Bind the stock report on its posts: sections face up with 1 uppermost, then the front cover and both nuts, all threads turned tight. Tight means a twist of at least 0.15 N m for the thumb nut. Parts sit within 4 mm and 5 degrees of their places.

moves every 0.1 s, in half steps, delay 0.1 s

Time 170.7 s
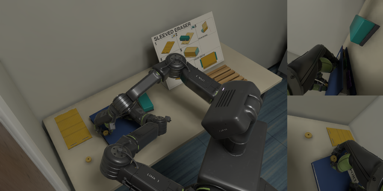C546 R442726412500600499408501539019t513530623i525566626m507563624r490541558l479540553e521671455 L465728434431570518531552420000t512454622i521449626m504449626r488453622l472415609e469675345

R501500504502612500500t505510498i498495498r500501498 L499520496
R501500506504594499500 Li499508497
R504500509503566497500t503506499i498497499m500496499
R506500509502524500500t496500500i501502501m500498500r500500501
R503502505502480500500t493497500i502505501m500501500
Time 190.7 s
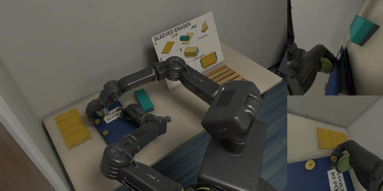C546 R431725428500600500401500516018t514530624i524562625m506563625r490543556l478541551e523676459 L465728434431570518531552420000t512454622i521449626m504449627r488453622l472415609e469675345

R500500500500580498500t501510498i499496499
R500500500500588500500
R500500500502590500500m500494498
R500500500502590500500
R500500500502586500500
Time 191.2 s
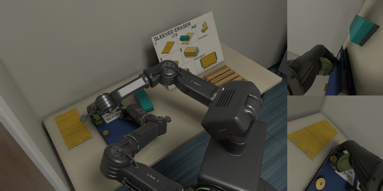C546 R431725428500600500443500582018t515530624i523562625m506563625r490543556l478541551e513672443 L465728434431570518531552420000t512454622i521449626m504449627r488453622l472415609e469675345

R500500500500572500500
R500500500500556500500
R502500500500532500500
hold
Re498506500
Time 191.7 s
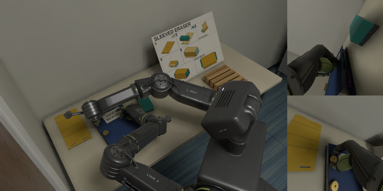C546 R431725428500600500483500599018t515530624i523562625m506563625r490543556l478541551e507674431 L465728434431570518531552420000t512454622i521449626m504449627r488453622l472415609e469675345

hold
hold
R502500501500490500500t501507498i499497499m500495498
R505500503500476500500t500502500i500499500m500498500
R503500503500442500500t500499500i500501500m500501500
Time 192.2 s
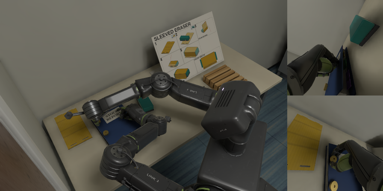C546 R431725428500600500474500597018t516529624i523563625m506563625r490543556l478541551e508674434 L465728434431570518531552420000t512454622i521449626m504449627r488453622l472415609e469675345

R501500504500410500500t499497500i500503500m500504500
R500498502498394500500t499495500i500505500m500506500
R500498500498392500500t500502499i500501500m500501500r500498510l501498508
R500498500498394500500t500507499i500498500m500496500r500498509
R498496500499400502500t500504500i500499500m500498500r500498508
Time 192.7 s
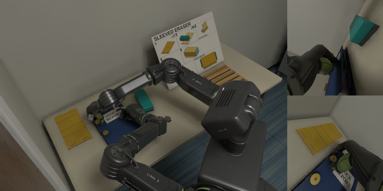C546 R431725429501600500407501537022t515528624i524566625m506566625r490541563l479539557e521675456 L465728434431570518531552420000t512454622i521449626m504449627r488453622l472415609e469675345

R496496501499426502500t500502500
R496496501499460502500t500505499i500498500m500499499r500500499l500500499
R498498500500504500500t501511497i499496499m500496498r500500497l500500497
R500500500500546500500
R500500498500580500500t500511497i499496499m500496499r500500497l501500497
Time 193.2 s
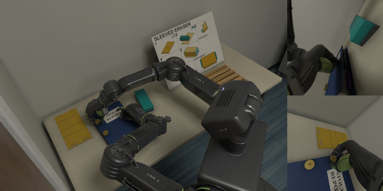C546 R431725429501600500402500518018t515530624i523564625m506563624r490540563l479539557e523677459 L465728434431570518531552420000t512454622i521449626m504449627r488453622l472415609e469675345

R500500500500602500500r500500497
R500498500502612500500l501501498
R500500500502614500500t502510497i500496499r500500497l500500498
R500500500502602500500l500500498
R502498500502584500500t502509498l500500498
